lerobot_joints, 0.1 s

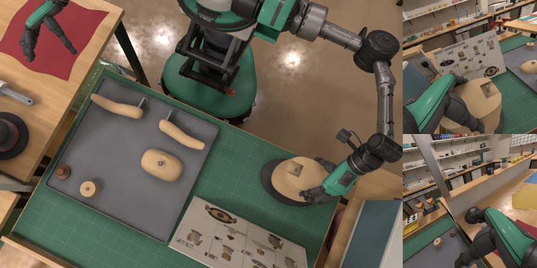R joints 131 85 -81 129 70 -84 114, 500 -296 360, 60 43 -67, 57 -82 -1, 96, tips 15 -12 123, 21 106 124, 4 106 125, -13 107 122, -28 104 102. L joints 94 93 -61 86 111 -75 1, 488 494 238, -1 -36 -93, -100 1 0, 95, tips 15 9 124, 21 -102 125, 4 -100 125, -12 -101 122, -28 -104 102. Torso joints 179. Base. Camera 683 234 1187, -18 -8 -98, -42 91 0
{"right_j1.pos": 131.5, "right_j2.pos": 84.6, "right_j3.pos": -81.1, "right_j4.pos": 129.3, "right_j5.pos": 70.2, "right_j6.pos": -83.9, "right_j7.pos": 114.2, "right_grip.pos": 100, "right_thumb_x.pos": 15.0, "right_thumb_y.pos": -12.0, "right_thumb_z.pos": 123.1, "right_index_x.pos": 21.1, "right_index_y.pos": 105.7, "right_index_z.pos": 124.2, "right_middle_x.pos": 4.0, "right_middle_y.pos": 106.2, "right_middle_z.pos": 125.3, "right_ring_x.pos": -12.5, "right_ring_y.pos": 106.7, "right_ring_z.pos": 121.6, "right_little_x.pos": -28.1, "right_little_y.pos": 104.4, "right_little_z.pos": 102.2, "left_j1.pos": 93.6, "left_j2.pos": 93.0, "left_j3.pos": -61.1, "left_j4.pos": 86.5, "left_j5.pos": 110.9, "left_j6.pos": -74.7, "left_j7.pos": 1.3, "left_grip.pos": 99, "left_thumb_x.pos": 15.0, "left_thumb_y.pos": 8.5, "left_thumb_z.pos": 124.0, "left_index_x.pos": 20.7, "left_index_y.pos": -102.3, "left_index_z.pos": 125.1, "left_middle_x.pos": 4.3, "left_middle_y.pos": -100.4, "left_middle_z.pos": 125.5, "left_ring_x.pos": -12.4, "left_ring_y.pos": -100.8, "left_ring_z.pos": 122.0, "left_little_x.pos": -28.4, "left_little_y.pos": -104.3, "left_little_z.pos": 102.3, "t1.pos": 179.3, "forward.pos": 0.0, "left.pos": 0.0, "turn_left.pos": 0.0}

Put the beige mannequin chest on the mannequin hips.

{"right_j1.pos": 131.5, "right_j2.pos": 84.7, "right_j3.pos": -81.1, "right_j4.pos": 129.3, "right_j5.pos": 70.2, "right_j6.pos": -83.9, "right_j7.pos": 114.2, "right_grip.pos": 100, "right_thumb_x.pos": 14.9, "right_thumb_y.pos": -11.9, "right_thumb_z.pos": 123.1, "right_index_x.pos": 21.1, "right_index_y.pos": 105.6, "right_index_z.pos": 124.3, "right_middle_x.pos": 3.9, "right_middle_y.pos": 106.2, "right_middle_z.pos": 125.3, "right_ring_x.pos": -12.6, "right_ring_y.pos": 106.7, "right_ring_z.pos": 121.6, "right_little_x.pos": -28.2, "right_little_y.pos": 104.3, "right_little_z.pos": 102.2, "left_j1.pos": 93.4, "left_j2.pos": 93.3, "left_j3.pos": -61.2, "left_j4.pos": 86.9, "left_j5.pos": 111.0, "left_j6.pos": -74.5, "left_j7.pos": 1.4, "left_grip.pos": 83, "left_thumb_x.pos": 13.0, "left_thumb_y.pos": -18.4, "left_thumb_z.pos": 127.0, "left_index_x.pos": 20.6, "left_index_y.pos": -92.3, "left_index_z.pos": 127.0, "left_middle_x.pos": 4.3, "left_middle_y.pos": -87.4, "left_middle_z.pos": 125.5, "left_ring_x.pos": -11.4, "left_ring_y.pos": -94.8, "left_ring_z.pos": 123.0, "left_little_x.pos": -28.2, "left_little_y.pos": -103.8, "left_little_z.pos": 103.0, "t1.pos": 179.4, "forward.pos": -0.1, "left.pos": -0.2, "turn_left.pos": 0.0}
